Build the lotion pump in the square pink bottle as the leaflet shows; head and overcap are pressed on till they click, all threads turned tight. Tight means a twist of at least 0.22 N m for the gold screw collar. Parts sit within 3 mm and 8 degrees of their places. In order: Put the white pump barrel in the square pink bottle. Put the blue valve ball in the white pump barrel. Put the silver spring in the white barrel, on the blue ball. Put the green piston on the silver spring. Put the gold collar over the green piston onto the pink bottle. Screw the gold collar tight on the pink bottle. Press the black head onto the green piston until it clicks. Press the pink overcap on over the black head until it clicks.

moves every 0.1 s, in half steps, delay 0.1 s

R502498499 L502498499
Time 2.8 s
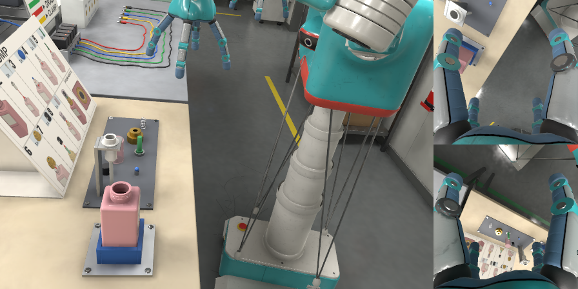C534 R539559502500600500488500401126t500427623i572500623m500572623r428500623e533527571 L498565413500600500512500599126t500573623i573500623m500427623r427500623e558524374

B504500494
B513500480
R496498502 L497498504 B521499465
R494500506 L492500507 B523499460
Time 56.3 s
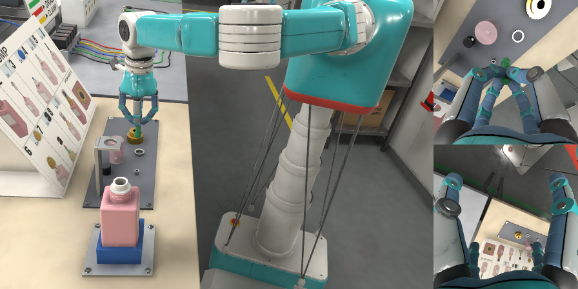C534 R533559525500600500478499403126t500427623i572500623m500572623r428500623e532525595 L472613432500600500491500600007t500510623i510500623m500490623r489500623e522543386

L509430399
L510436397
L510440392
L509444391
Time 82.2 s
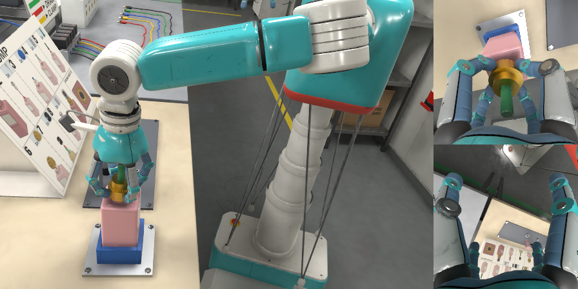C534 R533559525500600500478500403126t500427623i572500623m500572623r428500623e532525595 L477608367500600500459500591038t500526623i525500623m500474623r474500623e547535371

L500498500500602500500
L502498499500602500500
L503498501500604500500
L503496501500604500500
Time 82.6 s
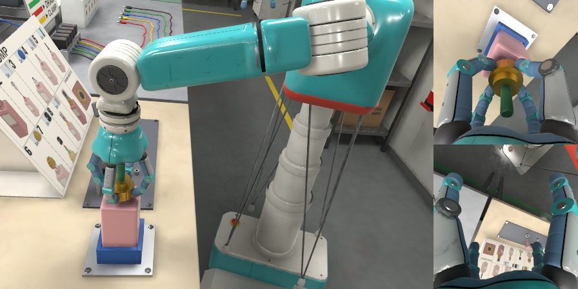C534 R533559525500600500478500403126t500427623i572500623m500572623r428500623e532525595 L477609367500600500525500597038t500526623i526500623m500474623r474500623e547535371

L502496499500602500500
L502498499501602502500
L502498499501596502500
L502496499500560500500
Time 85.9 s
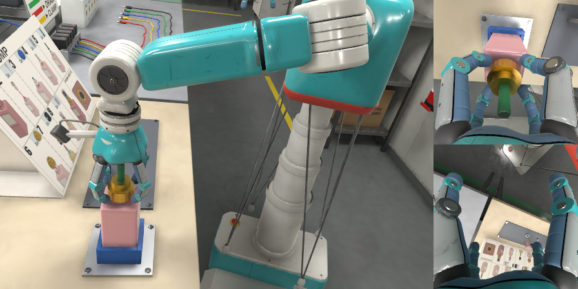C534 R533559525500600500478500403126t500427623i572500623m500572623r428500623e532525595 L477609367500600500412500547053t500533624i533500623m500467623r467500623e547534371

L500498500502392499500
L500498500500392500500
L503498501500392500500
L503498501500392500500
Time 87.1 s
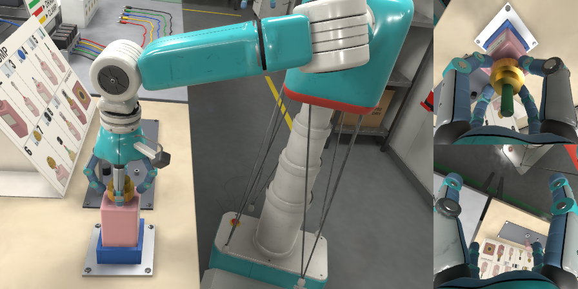C534 R533559525500600500478500403126t500427623i572500623m500572623r428500623e532525595 L477609367500600500516500401046t500529624i530500623m500470623r470500623e547534371

Lt500494500i495500500m500505500r505500500
Lt500499500i495500500m500501500r501500500
Lt500495498i495500498m500506498r505500498
Lt500490496i488500495m500514495r513500495
Lt500484493i481500491m500520491r521500491
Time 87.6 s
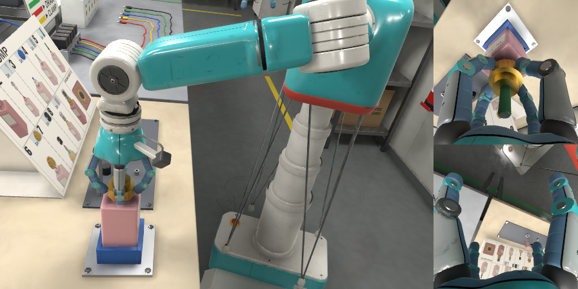C534 R533559525500600500478500403126t500427623i572500623m500572623r428500623e532525595 L477609367500600500517500401041t500526624i527500624m500472623r473500623e547534371

Lt500484493i480500491m500521491r521500491
hold
hold
L500496500500546500500
L500496500500590500500
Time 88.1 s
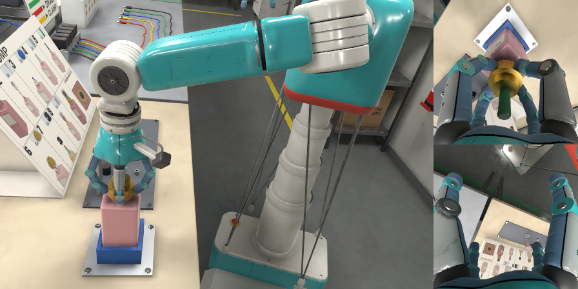C534 R533559525500600500478500403126t500427623i572500623m500572623r428500623e532525595 L477609367500600500516500401038t500525623i525500623m500473623r474500623e547534371

L503496501500606500500
L503496501500608500500
L502496499498608501500
L502498499499608503500
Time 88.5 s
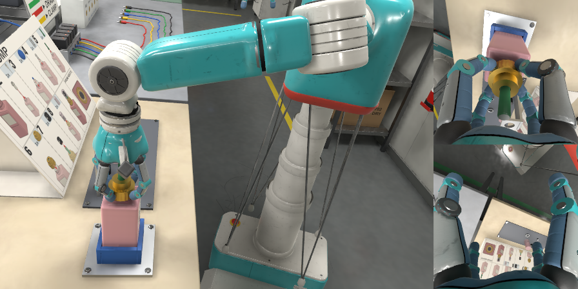C534 R533559525500600500478500403126t500427623i572500623m500572623r428500623e532525595 L477609367501600500445500417038t500525623i525500623m500473623r474500623e547535371

L502498499500608500500
L500496500500608500500
L500496500500608500500
L503496501500608500500
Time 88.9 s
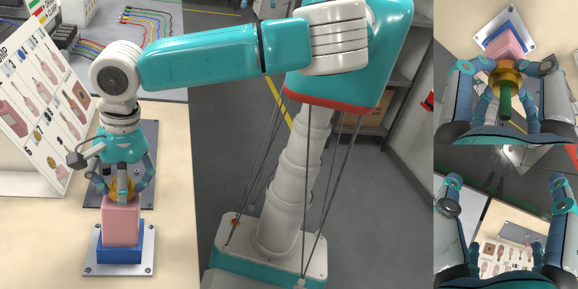C534 R533559525500600500478500403126t500427623i572500623m500572623r428500623e532525595 L477609367500600500401500483038t500525623i526500623m500473623r474500623e547535371

L503498501500606500500e499492503
L502498499501608502500
L500496500501608502500
L502498499500608500500
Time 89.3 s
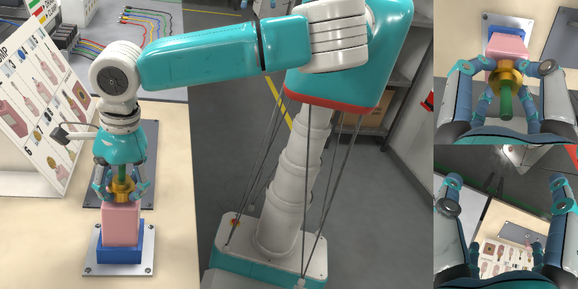C534 R533559525500600500478500403126t500427623i572500623m500572623r428500623e532525595 L477609367500600500420500561038t500525623i525500623m500474623r474500623e546534371

L502498499500496500500
hold
hold
L503496501
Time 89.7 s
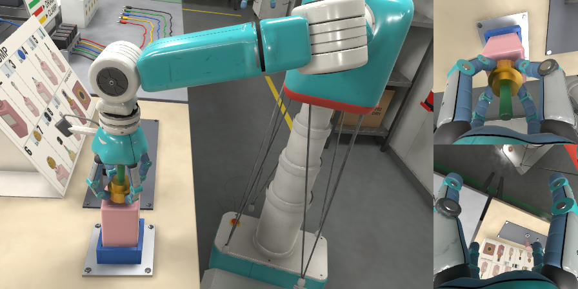C534 R533559525500600500478500403126t500427623i572500623m500572623r428500623e532525595 L477609367500600500433500574038t500525623i525500623m500474623r474500623e546535371

hold
hold
hold
hold
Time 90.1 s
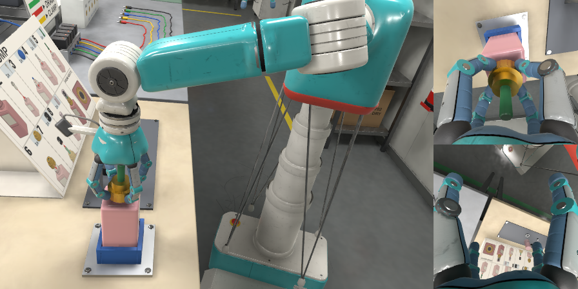C534 R533559525500600500478500403126t500427623i572500623m500572623r428500623e532525595 L477609367500600500433500575038t500525623i525500623m500474623r474500623e546535371

L502496499500518500500t500482492i477499489m499525488r524499489
L502496499500536500500i475499488m499526487r525499488
L503496501500526500500t500482491i475499488r525499488
Li475499488r525499488
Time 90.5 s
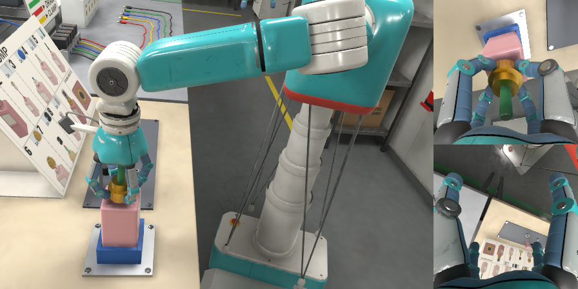C534 R533559525500600500478500403126t500427623i572500623m500572623r428500623e532525595 L477609367500600500444500583037t500525623i525500623m500474623r475500623e546535371

hold
hold
Lt500490496i487500495m500514495r513500495
Lt500500501i499500500m500501500r501500500
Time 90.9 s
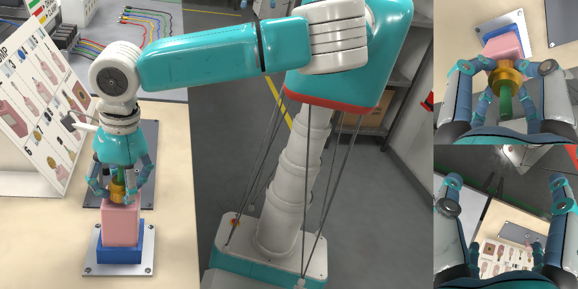C534 R533559525500600500478500403126t500427623i572500623m500572623r428500623e532525595 L477609367501600500446500584038t500525623i526500623m500474623r474500623e546535371

Lt500501500i501500500m500499500r499500500
Lt500503500i502500500m500497500r497500500
Lt500503499i503500500m500497500r496500500
L500498500t500505500i504500500m500495500r495500500
Lt500504500i504500500m500497500
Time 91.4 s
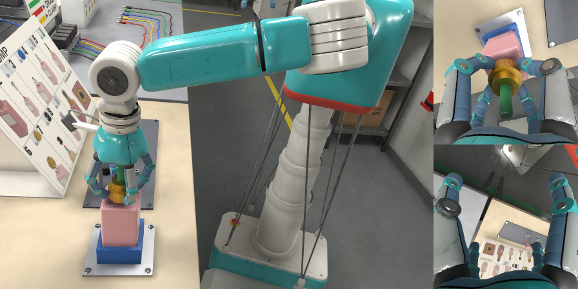C534 R533559525500600500478500403126t500427623i572500623m500572623r428500623e532525595 L477609367501600500447500585045t500528623i529500623m500470623r471500623e546535371

Lr498500500
hold
hold
L502486499t500503500i503500500m500497500r497500500
L503464501
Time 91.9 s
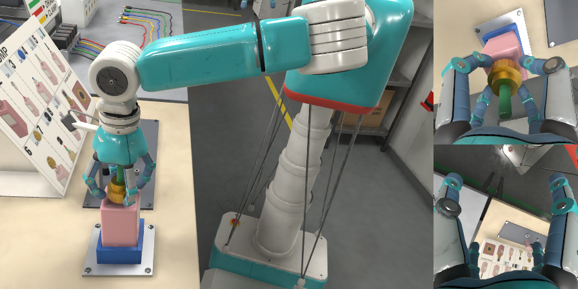C534 R533559525500600500478500403126t500427623i572500623m500572623r428500623e532525595 L477609367501600500448500585050t500532623i532500623m500468623r468500623e546535371

L499436510499498503500t500495500i495500500m500505500r505500500
L494412526497498504500t500495500i495500500m500505500r505500500
L486412553496496505500t500495500
L477434583494494506500t500496500i495500500m500505500r505500500
